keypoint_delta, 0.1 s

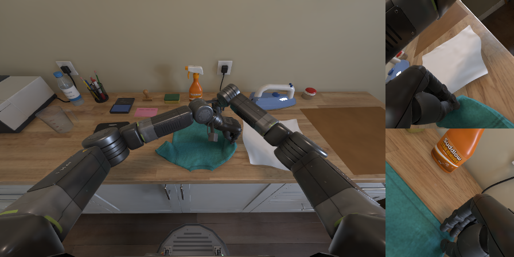R 129 533 582, 11 99 2, -19 1 98, 10, tips 13 34 123, 24 59 128, 2 59 127, -13 59 122, -28 61 110. L 163 493 372, 18 98 2, -98 18 -13, 0, tips 12 -52 122, 21 -47 125, 3 -53 127, -13 -47 122, -27 -49 109. Base. Head 0 48. Camera 1480, 0 74 67, 100 0 0

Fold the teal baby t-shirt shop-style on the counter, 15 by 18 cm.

R505497501497501471487501525t500486500i499515499m501513499r500513500l500512500 L500500500t510459470i496526484m503518489r500500500l500499501 B500500500 E499499
